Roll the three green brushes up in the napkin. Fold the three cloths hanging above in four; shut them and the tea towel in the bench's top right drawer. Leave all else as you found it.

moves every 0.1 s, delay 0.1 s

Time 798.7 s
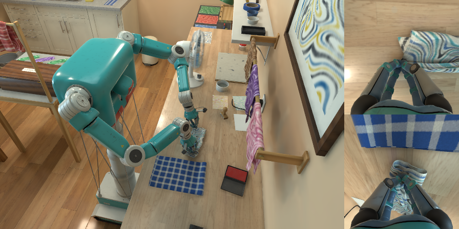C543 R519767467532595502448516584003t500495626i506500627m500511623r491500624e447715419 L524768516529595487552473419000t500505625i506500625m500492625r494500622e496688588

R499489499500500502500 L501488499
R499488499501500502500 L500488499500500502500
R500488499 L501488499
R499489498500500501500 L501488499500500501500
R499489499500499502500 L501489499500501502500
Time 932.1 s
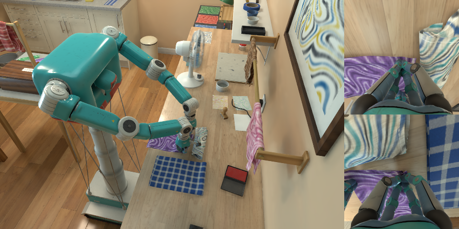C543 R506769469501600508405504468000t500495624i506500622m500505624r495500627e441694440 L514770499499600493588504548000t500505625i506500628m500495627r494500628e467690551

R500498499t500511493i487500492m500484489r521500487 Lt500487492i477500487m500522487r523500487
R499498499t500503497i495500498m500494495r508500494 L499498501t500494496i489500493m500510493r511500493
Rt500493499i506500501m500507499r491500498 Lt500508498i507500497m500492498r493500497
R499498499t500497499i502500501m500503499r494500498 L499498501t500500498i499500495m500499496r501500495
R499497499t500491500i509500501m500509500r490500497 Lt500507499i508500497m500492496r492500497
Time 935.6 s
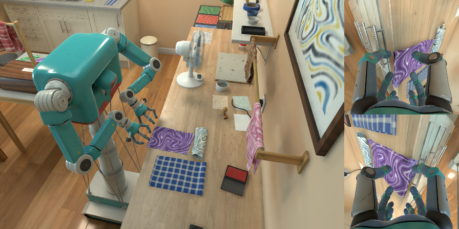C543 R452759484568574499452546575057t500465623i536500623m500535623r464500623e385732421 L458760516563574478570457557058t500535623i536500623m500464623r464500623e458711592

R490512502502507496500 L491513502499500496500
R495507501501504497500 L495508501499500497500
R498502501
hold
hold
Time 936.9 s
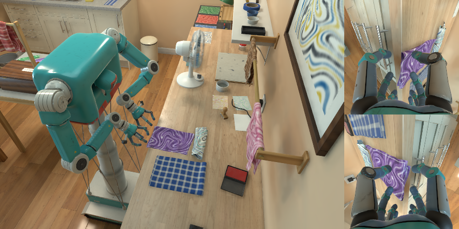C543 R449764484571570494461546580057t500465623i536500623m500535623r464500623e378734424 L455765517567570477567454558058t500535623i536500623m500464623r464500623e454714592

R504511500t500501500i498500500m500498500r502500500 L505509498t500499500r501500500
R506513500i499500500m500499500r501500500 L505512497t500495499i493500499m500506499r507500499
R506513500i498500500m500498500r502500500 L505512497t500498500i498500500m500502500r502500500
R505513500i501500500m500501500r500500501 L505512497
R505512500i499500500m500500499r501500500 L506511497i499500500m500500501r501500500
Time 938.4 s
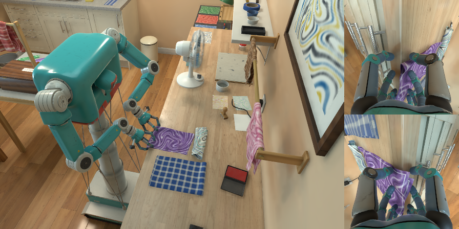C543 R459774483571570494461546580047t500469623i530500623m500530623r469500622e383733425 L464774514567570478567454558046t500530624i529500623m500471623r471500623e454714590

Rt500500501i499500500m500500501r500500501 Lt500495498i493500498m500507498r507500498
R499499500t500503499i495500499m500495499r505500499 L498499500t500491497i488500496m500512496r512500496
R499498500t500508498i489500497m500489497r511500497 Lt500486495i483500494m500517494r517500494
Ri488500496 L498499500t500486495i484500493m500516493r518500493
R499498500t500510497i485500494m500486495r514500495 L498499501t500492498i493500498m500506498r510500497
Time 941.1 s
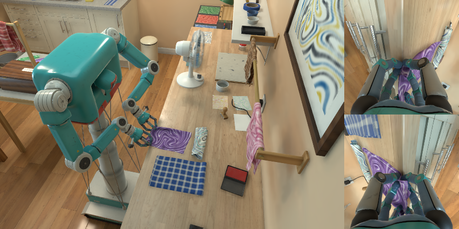C543 R457772483571570494461546580010t500486623i508500620m500510621r487500622e383733425 L462773514568570478567454558007t500512621i508500619m500491620r487500622e455714590

Li502500501m500500501r504500499
Lt500500501i503500502m500499501r503500500
L500500500t500498500i499500500m500502499r506500498
R500499500i506500503m500504502 L499499500t500496498i495500497m500506496r510500495
R499498500t500502499i503500502m500501501r502500499 L499498500t500492496i490500495m500511494r515500493
R499498500t500507497i495500498m500493497r509500496 L499498500t500489494i487500493m500514492r518500490
R498497500t500511494i488500493m500485491r516500491 L498497500t500494497i494500497m500508496r512500494
R498496500t500511494i486500491m500484490r516500490 L498497501t500493496i493500496m500509495r513500493
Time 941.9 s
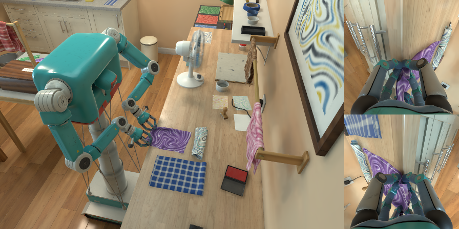C543 R457771483571570494461546580006t500489621i508500620m500509621r490500621e382733425 L462772514568570477567454558003t500510621i505500619m500493620r489500622e455714590

R498497500i487500492r515500491 L498497501t500494497i495500497m500507496r511500494
R498498500 Lt500498499i499500500m500503499r507500497
R498498500 L498498500
R498498501 L498498500t500497499
R498498501 L498497500
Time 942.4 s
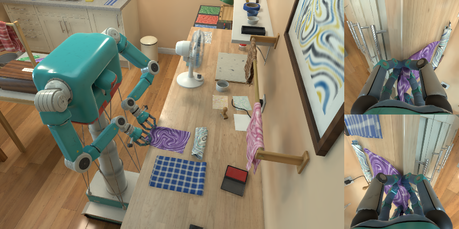C543 R456770483571570494461546580004t500491621i506500619m500509621r490500621e382733425 L461771514567570478567454558005t500510621i507500620m500492621r489500622e455714590

hold
R499498500 L499498500m500505498
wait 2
Lt500496498
Lr508500496
hold
R499498500 L499498500
R499494500501500502500 L499494501501500502500
R498489500501500504500 L498488501501500504500
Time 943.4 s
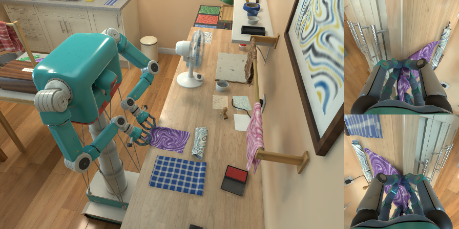C543 R456770484571570494461546580004t500491621i506500619m500509621r490500621e382733425 L461771514567570478567454558005t500510622i507500620m500492621r489500622e455714590

R497486501501500505500 L497485501501500505500
R497485501501500505500 L496486501501500505500
R497485501501500505500 L497486500501500505500
R497486501501500506500 L497486500501500506500
R497487500501500506500 L497486501501500505500
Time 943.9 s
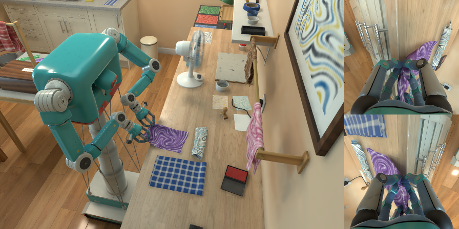C543 R454764484565576496457541581004t500491621i506500619m500509621r490500621e383733425 L459765515561576479571459557005t500510622i507500620m500492621r489500622e457712591

R497488500501500505500 L497487501501500505500
R497488501501500504500 L497488500501500505500
R497488501501500504500 L496488501501500504500
R496488501501500505500 L497488501501500504500
R497488501501500505500 L497489501501500505500
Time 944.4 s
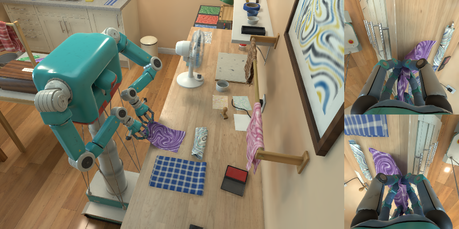C543 R453758484557582497453535581004t500491621i506500619m500509621r490500621e386733427 L457758515554582480575465557005t500510622i507500620m500492621r489500622e459709592

R497488500501500504500 L497488500501500505500
R497489500501500504500 L496488501501500504500
R497488501501500505500 L496488501501500505500
R497487501501500506500 L496488501501500506500
R496487501501500507500 L497487501501500506500
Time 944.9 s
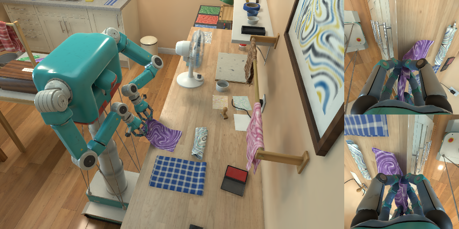C543 R451752485550587499451529582004t500491621i506500619m500509621r490500621e389733429 L456753516546587482578471556005t500510622i507500620m500492621r489500622e461707592

R496487500501500506500 L497487500502500506500
R496487501501500506500 L497487500502500506500
R497488501501500506500 L496487500501500506500
R498492501 L497491501
R499496500
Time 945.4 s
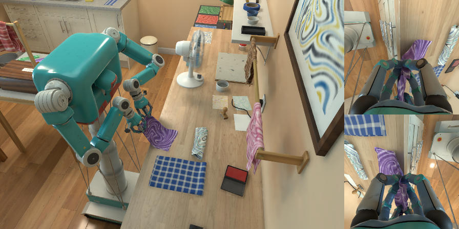C543 R449746485539592501448522582004t500491621i506500619m500509621r490500621e393732433 L454746516536592484580478555005t500510622i507500620m500492621r489500622e463705591

hold
hold
hold
hold
hold
hold
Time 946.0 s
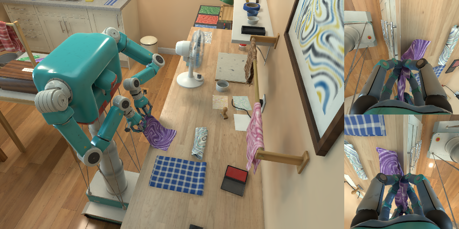C543 R449745485539592501447521582004t500491621i506500619m500509621r490500621e393732433 L454746516535592484581479555005t500510622i507500620m500492621r489500622e463705591

hold
hold
hold
hold
hold
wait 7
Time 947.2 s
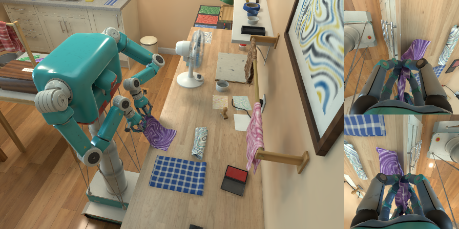C543 R449745485539592501447521582005t500491621i505500619m500509621r490500621e393732433 L454746516535592484581479555005t500510622i507500620m500492621r489500622e463705591

hold
hold
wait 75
L499499500
R498499501 L495499501
L491500502
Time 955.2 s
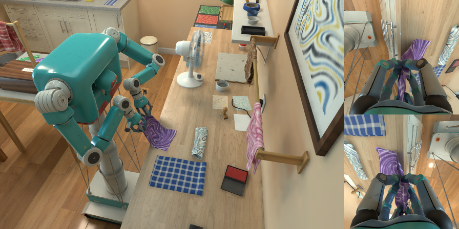C543 R449745485539592501447521582004t500491621i505500619m500509621r490500621e393732433 L454746516535592484581479555005t500510622i507500620m500492621r489500622e463705591

L490500502
R499499500 L493500502
R501500499501500501500 L498500501500500501500
R504500499 L503500499
R506500499500500502500 L507499498501500502500
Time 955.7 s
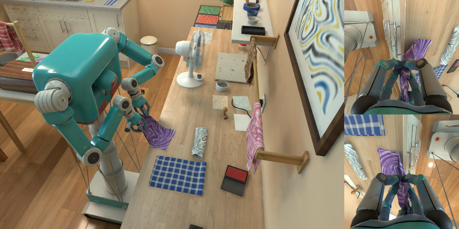C543 R449745485538593502447520583004t500491621i505500619m500509621r490500621e393732433 L451746517534593484581480555005t500510622i507500620m500492621r489500622e462706591

R507499499500500502500 L510499498
R507500498 L511499499500500501500
R507501498500500501500 L510500498500500502500
R507501498500500502500 L509501498
R508502498501500503500 L510502497500500502500
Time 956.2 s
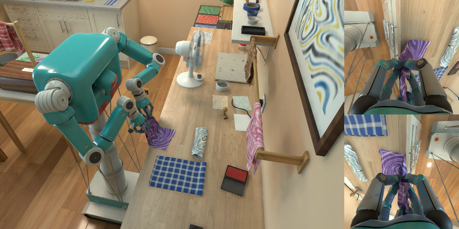C543 R453746484535594502447519583004t500491621i505500619m500509621r490500621e395731434 L456747515531594485581482555005t500510622i507500620m500492621r489500622e464704591

R508503498501500503500 L511502498500499503500
R508503498501500503500 L511503498501500503500
R508503499 L510503498501500503500
R508503498500500502500 L510503498
R508503498500500503500 L510503498500500502500
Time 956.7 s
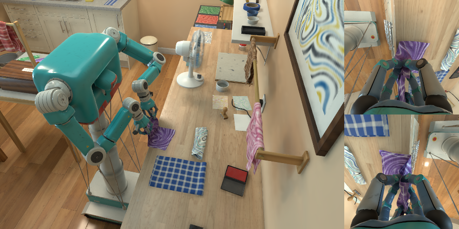C543 R457749483531595503446515583004t500491621i505500619m500509621r490500621e398731434 L462749514527595486582485555005t500510622i507500620m500492621r489500622e465702592

R508503498501500503500 L509503498500500503500
R509504498501500503500 L510504498501500503500
R509504498501500503500 L510504497501500503500
R509505498501500503500 L510505497500500503500
R509506498501500503500 L510506498500500503500
